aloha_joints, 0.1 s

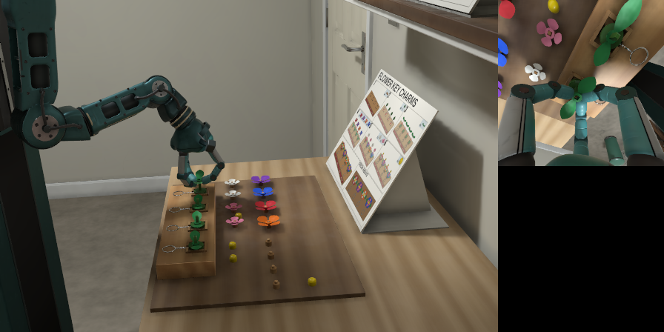R joints -48 -14 115 -23 -67 -145, 292 176 65, 1 -1 -100, -96 -27 -1, 8, tips 0 -21 136, 8 5 137, -6 4 137. Torso joints 784. Base. Camera 707 -1031 592, -21 91 -36, 98 21 -5
[-0.841, -0.252, 2.016, -0.398, -1.174, -2.531, 0.06, 0.000, -0.021, 0.136, 0.008, 0.005, 0.137, -0.006, 0.004, 0.137, 0.784, 0.000, 0.000, 0.000]

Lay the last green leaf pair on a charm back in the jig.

[-0.893, -0.272, 2.012, -0.471, -1.130, -2.507, 0.00, 0.000, -0.017, 0.134, 0.001, 0.003, 0.134, -0.001, 0.003, 0.134, 0.784, 0.000, 0.000, 0.000]
